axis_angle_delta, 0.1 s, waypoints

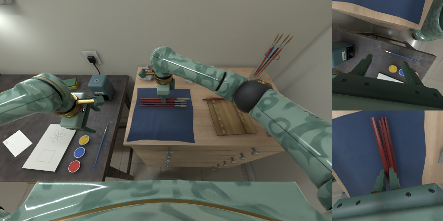R 498 12 874, -1 0 -100, 100 0 -1, 10. L 365 280 913, 18 0 -98, -98 0 -18, 79. Base. Head 0 58. Camera 143 1 1339, 53 0 -85, 0 -100 0

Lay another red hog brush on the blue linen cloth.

right position: 0.0 0.8 -1.1; rotation: 0.80 -0.23 0.56 0.4; gripper: 0.8
left position: 0.0 -0.1 0.0; rotation: -0.33 -0.20 0.92 0.7
base: 0.0 0.0 0.0
head: -0.2 0.1
